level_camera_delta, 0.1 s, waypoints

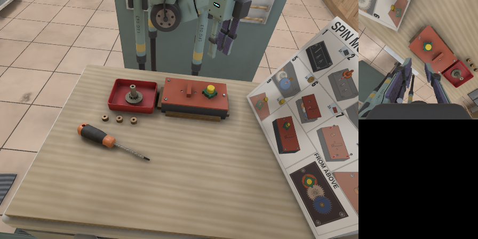R 127 331 519, -1 100 0, -77 -1 -64, 32. Base. Camera 516, 5 78 63, 100 -7 0

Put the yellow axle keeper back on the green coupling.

done
